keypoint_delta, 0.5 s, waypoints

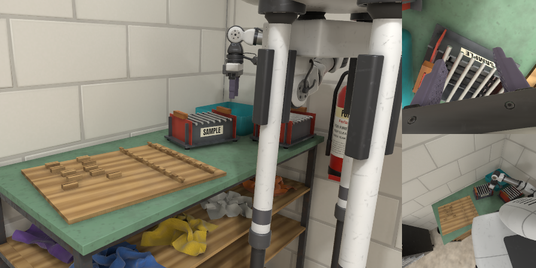R 133 201 1362, 0 100 0, -28 0 -96, 60. Base. Camera 413, 1 26 97, 100 -2 0

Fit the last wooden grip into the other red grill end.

R470494493495500500506500497 B500500500
